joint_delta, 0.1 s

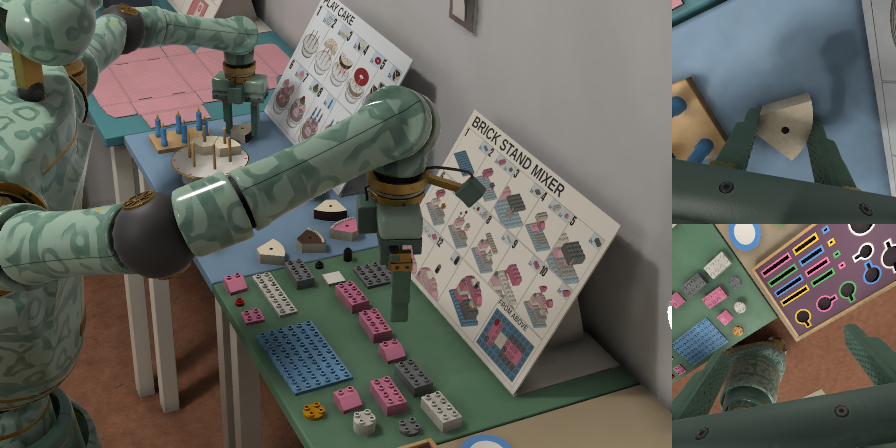R joints 135 41 -103 61 -125 137 149, 604 -355 339, 0 0 -100, 0 -100 0, 110. L joints 99 81 -108 50 130 -84 -114, 403 720 21, 0 0 -100, 97 -25 0, 45. Torso joints 196. Base. Camera 461 -1454 1081, 6 86 -51, 100 -6 1

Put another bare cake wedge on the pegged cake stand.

R500500500500500500500500 L507505503505496491506495 B500500500
